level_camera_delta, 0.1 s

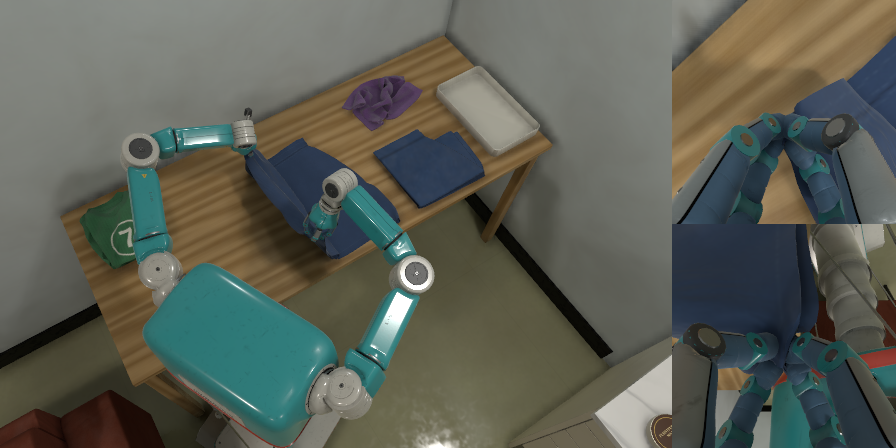R -61 1348 684, -33 92 -20, -19 -27 -94, 6, tips 0 -13 119, 5 0 122, 0 6 124, -9 0 122. L -302 1419 1048, -17 87 46, 81 -15 57, 0, tips 0 6 122, 3 0 125, 0 -6 125, -10 0 119. Base. Camera 2351, 0 88 47, 100 0 0

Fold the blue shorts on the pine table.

R498500499500500500494t500523482i462500455m500458450r540500457 L499500500t500470472i456500447m500543446r535500466 B500500500
